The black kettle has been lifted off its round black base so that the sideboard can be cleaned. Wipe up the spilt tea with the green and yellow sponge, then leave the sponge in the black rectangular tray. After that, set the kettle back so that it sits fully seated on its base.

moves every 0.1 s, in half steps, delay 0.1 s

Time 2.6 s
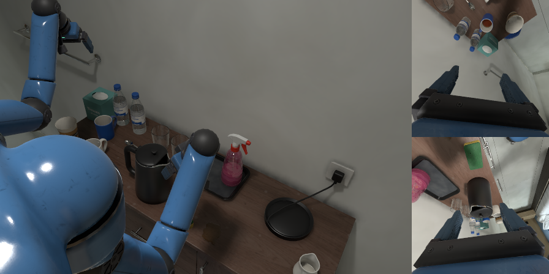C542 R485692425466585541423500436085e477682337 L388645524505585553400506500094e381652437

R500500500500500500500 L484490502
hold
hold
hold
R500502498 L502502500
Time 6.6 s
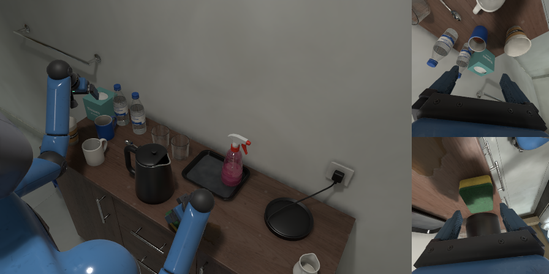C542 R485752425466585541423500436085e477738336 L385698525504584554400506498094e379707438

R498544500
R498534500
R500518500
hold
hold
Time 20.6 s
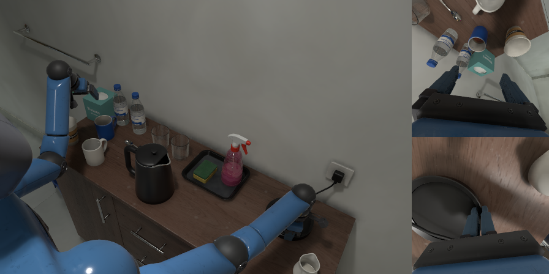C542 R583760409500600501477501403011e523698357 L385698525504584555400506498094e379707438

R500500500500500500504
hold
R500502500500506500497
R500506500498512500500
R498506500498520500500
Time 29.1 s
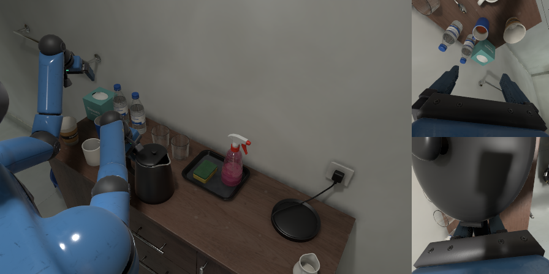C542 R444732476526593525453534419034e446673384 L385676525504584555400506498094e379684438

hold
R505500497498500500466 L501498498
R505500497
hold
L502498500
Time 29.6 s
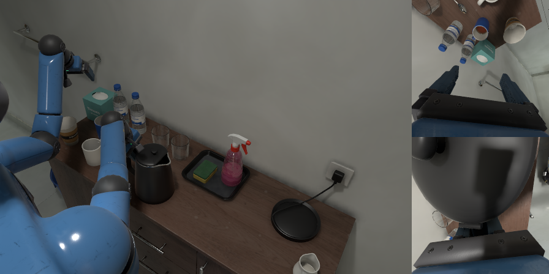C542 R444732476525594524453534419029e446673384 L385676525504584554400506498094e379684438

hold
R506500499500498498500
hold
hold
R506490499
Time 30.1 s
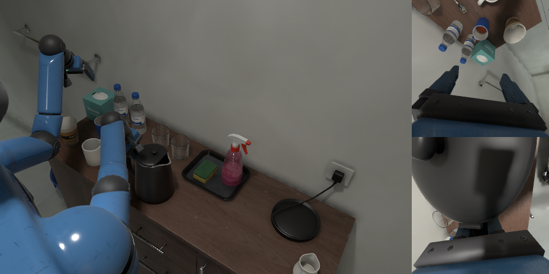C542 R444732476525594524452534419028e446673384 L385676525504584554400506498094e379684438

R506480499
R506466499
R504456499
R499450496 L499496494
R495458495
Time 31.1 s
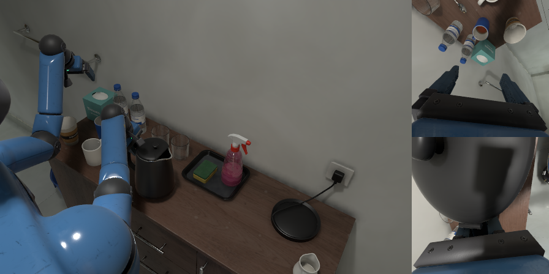C542 R445725476524594525453534419028e447675383 L385676525504584554400506498094e379684438

hold
R498490492496500493500
R500490494
hold
R501488496497502495500
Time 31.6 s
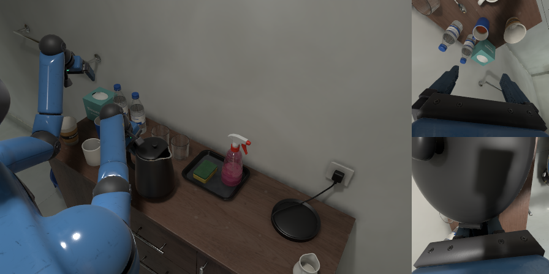C542 R445724476525594525453534419028e446674383 L385676525504584554400506498094e379684438

R507480494497504495500
R515472492497508495500
R528470489497516495500
R539474484497522495500
R553478480497528495500
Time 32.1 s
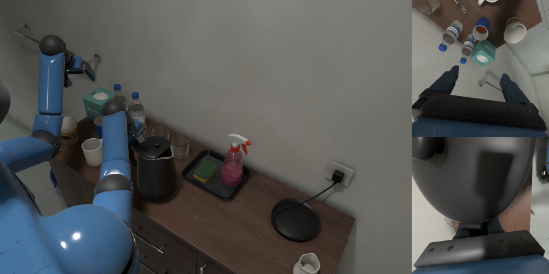C542 R449721475528594521445534423028e448673384 L385676525504584554400506498094e379684438

R563482480499534494500
R569484479498536492500
R570486474497536495500
R573486471495536497500
R577488470495536495500
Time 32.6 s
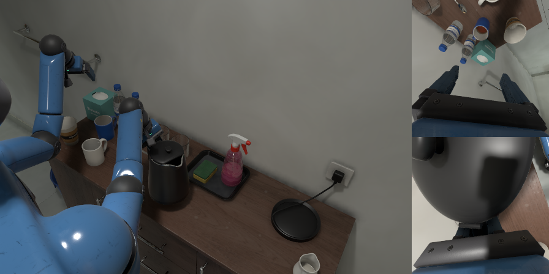C542 R468719470534593511423534446028e454674384 L385676525504584554400506498094e379684438

R579490470497536495500
R578490466497536497500
R579490463495536497500
R579490463493536496500
R581490461495536497500
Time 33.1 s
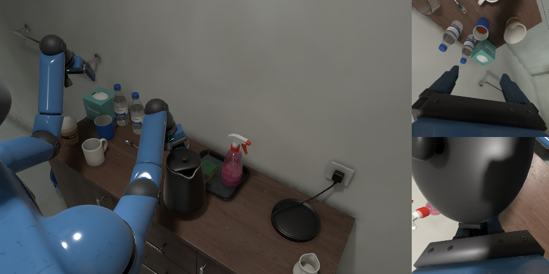C542 R488719463536593500410535473028e465676384 L385676525504584554400506498094e379684438

R581490461496536499500
R580492459495536497500
R580492457495536497500
R579494453494536500500
R579494453492536502500
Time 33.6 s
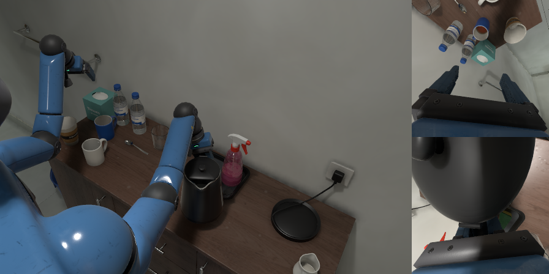C542 R513719452535593487407536510028e476677382 L385676525504584554400506498094e379684438

R579496453494536501500
R577498454496536501500
R575500452494534501500
R569500454492532502500
R558502459494528501500
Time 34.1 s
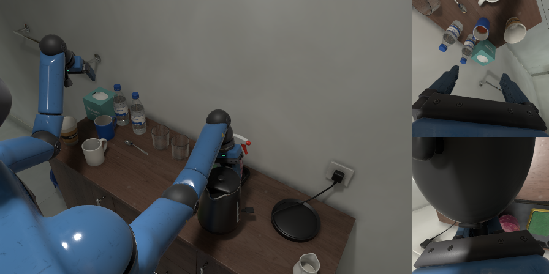C542 R533722441528593477415535538028e490675380 L385676525504584554400506498094e379684438

R544506468496522501500
R527512477495516503500
R515516484495508503500
R502518491
R497518495
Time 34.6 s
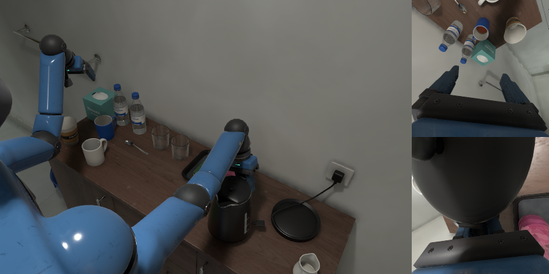C542 R546728434524593472424536554028e497673378 L385676525504584554400506498094e379684438

R495510495
R495504495
R493502496495502505500
R493506496
R493506496
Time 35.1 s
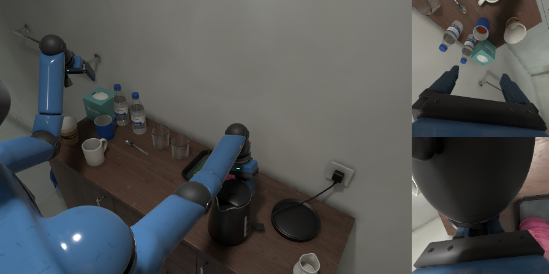C542 R546732434523593471424536554028e498671379 L385676525504584555400506498094e379684438

hold
hold
R492512494501500504524
R492510494
R491508496
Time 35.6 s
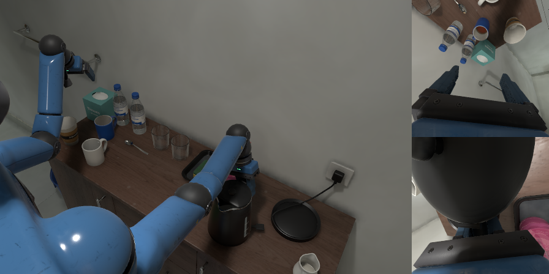C542 R546732434522593472423534554028e499672378 L385676524504584555400506498094e379684438

R491506496
R495500497
R500496498 L500498500
L500498498
R500496498
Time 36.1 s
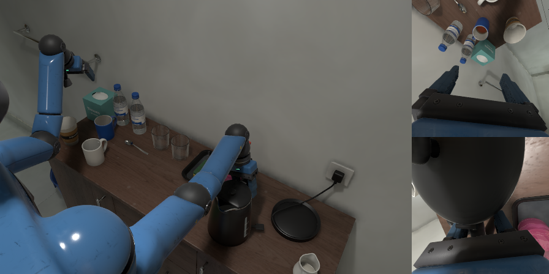C542 R545732434521594472423534554052e498672378 L385676525504584554400506498094e379684438

R497484505
R495468514
R490450519
R487436522 L500498500
R486432520
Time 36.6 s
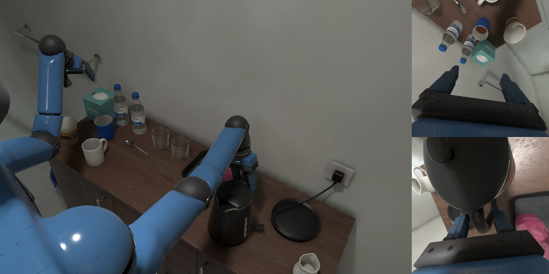C542 R544726436521594472423534554052e498668380 L385676525504584554400506498094e379684438

R489436515
R496460509504500507500
R500484502510500514500
R505494497516500521500
R507498494519498526500
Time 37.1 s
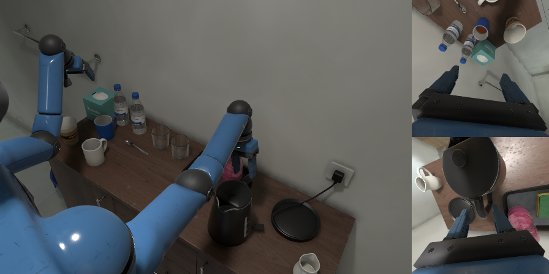C542 R542713440514596476421525556052e499663382 L385676525504584554400506498094e379684438

R509498494520498530500
R509498494520500532500
R509498494520500530500
R508498492520498530500
R508498492520498530500
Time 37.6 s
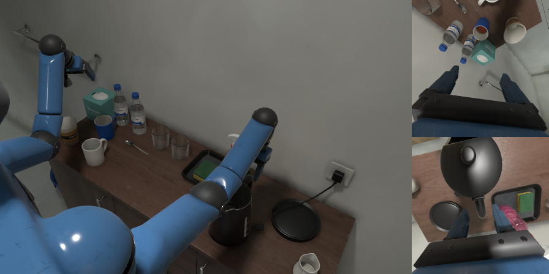C542 R544712438490599494418495557052e508667375 L385676525504584555400506498094e379684438

R511496493520500530500
R509494494520500530500 L500500498
R509494494519500526500
R507496494516500521500
R505496495510500516500
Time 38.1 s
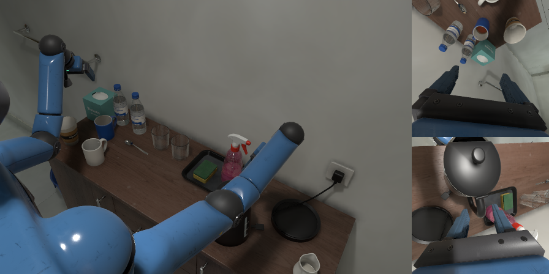C542 R547711436461591513424461551052e517667369 L385676525504584555400506498094e379684438

R501496498506500509500
hold
hold
R493520504
R484540510500498500493
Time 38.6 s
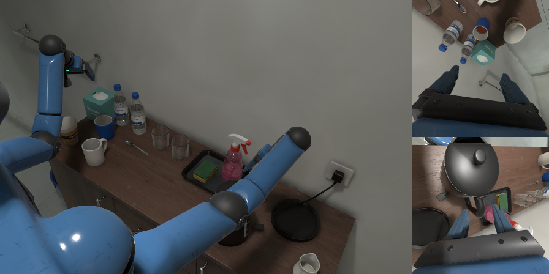C542 R547711436456588517426454549052e520666367 L385676525504584554400506498094e379684438

R474556513
R470562514500500498487
R470560512
R473548507500500500495
R478534502
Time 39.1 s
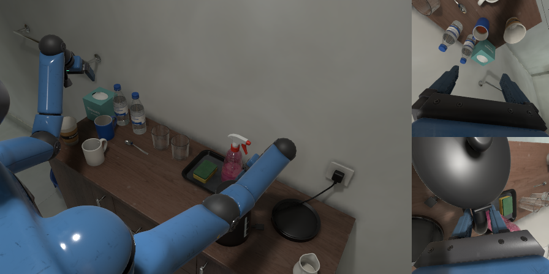C542 R541726439457589516426455549039e515670368 L385676525504584554400506498094e379684438

R483524496
R491512496
hold
hold
R498502499500500500466
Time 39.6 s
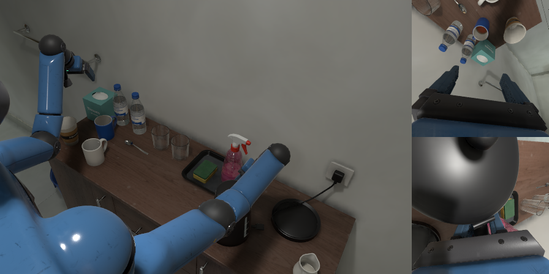C542 R537731439457589516426455549034e513674367 L385676525504584555400506498094e379684438

hold
hold
hold
hold
hold
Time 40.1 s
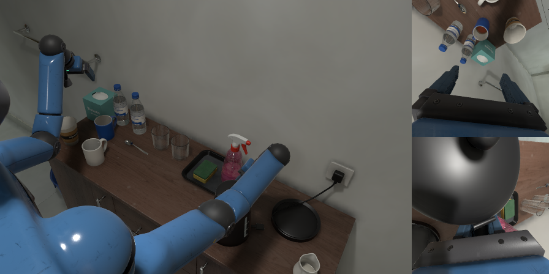C542 R537731439457589516425455548029e513675367 L385676525504584555400506498094e379684438

R498492499
R498482499
R500470500
R500458500
R499458496
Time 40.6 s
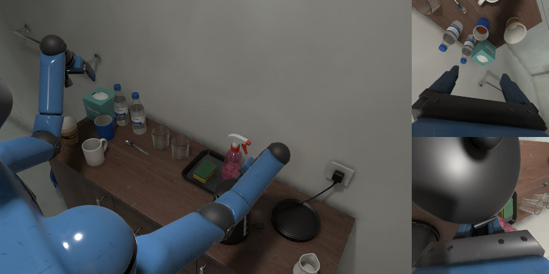C542 R537729440457589518425454548028e512677366 L385676525504584554400506498094e379685438

R499458494
hold
hold
R499492496
R499490496493500504500
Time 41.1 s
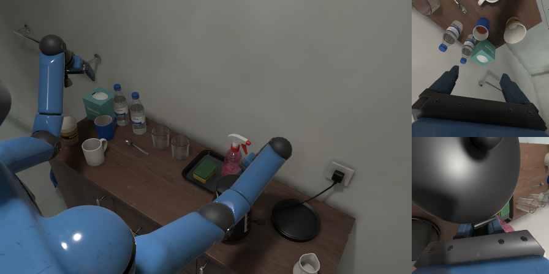C542 R537724440457589518425454548028e512676366 L385676525504584554400506498094e379684438

hold
hold
R497488495492500502500
hold
R501484496495502503500
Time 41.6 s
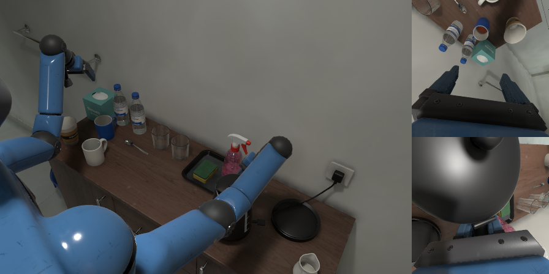C542 R537724440457589516425455549028e513675367 L385676525504584554400506498094e379684438

R509478494495506503500
R520472489494512501500
R530474486494518501500
R539478484495524503500
R547480482495530503500
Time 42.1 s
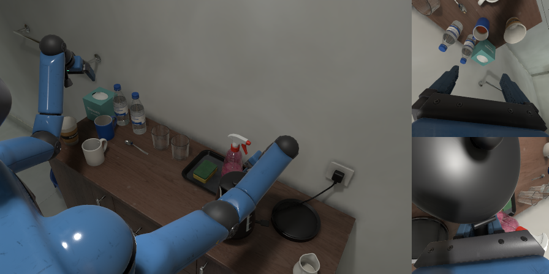C542 R543720438458589520432455558028e515674366 L385676525504584554400506498094e379684438

R552482479494532501500
R554484476494534501500
R554484476494534501500
R553484474497534503500
R551486473497534503500
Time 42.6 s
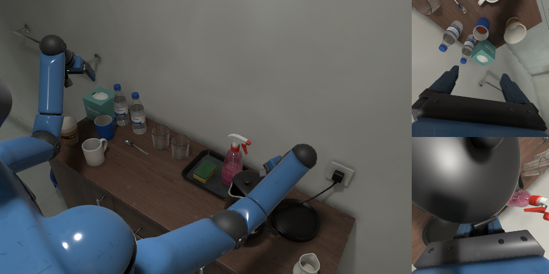C542 R557719434466589531451456575028e520676360 L385676525504584554400506498094e379684438

R549488473495536503500
R547486474497536503500
R545486474497534503500
R543488475497534505500
R539488474497534505500
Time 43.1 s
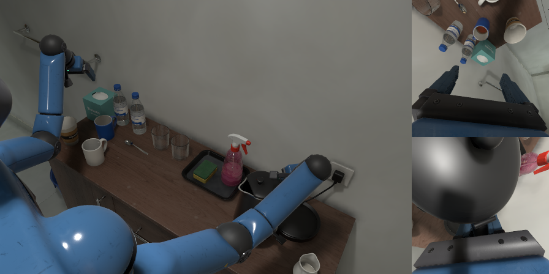C542 R573718427481589540482456588028e523679354 L385676525504584554400506498094e379684438

R537488474499536504500
R533488475499534504500
R531490476500534506500
R531490476497534505500
R529490476499536504500
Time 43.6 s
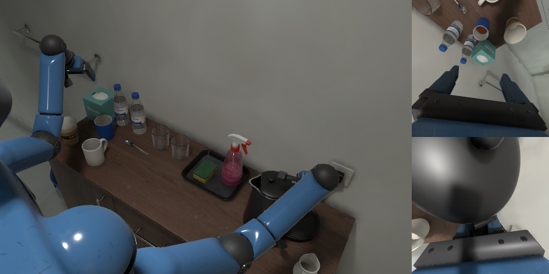C542 R584718421495589545513456589028e523683349 L385676525504584554400506498094e379684438

R527490475501536506500
R526490473501534506500
R529486474501534504500
R527488475501534506500
R524490473501534506500
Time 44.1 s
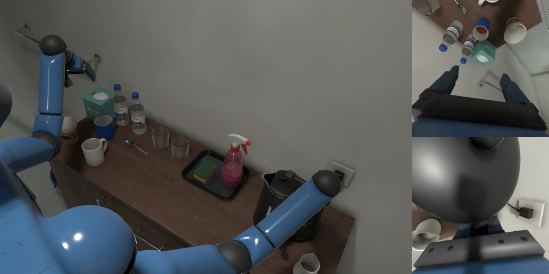C542 R593718415512589543543456579028e522687346 L385676525504584554400506498094e379684438

R526488473501534504500
R526488473501536504500
R526488473501536506500
R524488473503534505500
R525488475503534503500
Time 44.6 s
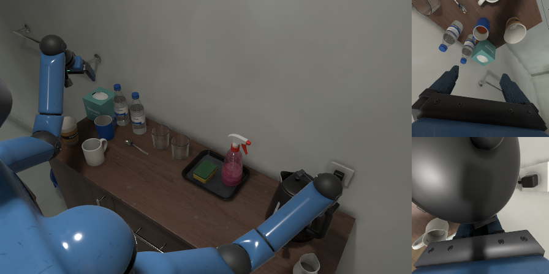C542 R600718409524590537565457562028e522688344 L385676525504584554400506498094e379684438

R525490477503532503500
R522492480503528505500
R516494483505524505500
R510496489505518503500
R504502491505512503500
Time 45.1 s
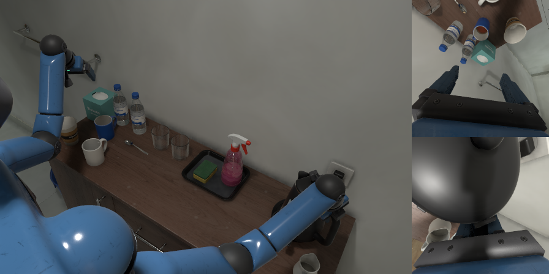C542 R608719403535590527581457539028e523687344 L385676525504584554400506498094e379684438

R499502494
hold
R496488499505500503500
R496488499507502502500
R496488499509500502500
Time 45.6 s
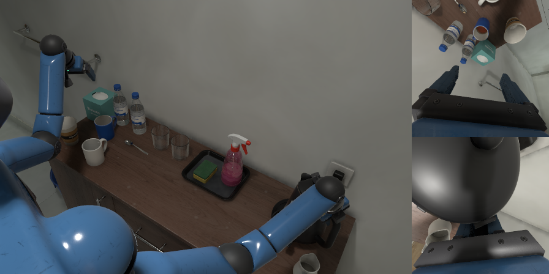C542 R609721402536590525583457536028e523687344 L385676525504584554400506498094e379684438

R496488499509500502500
hold
hold
R494486500507500502500
hold
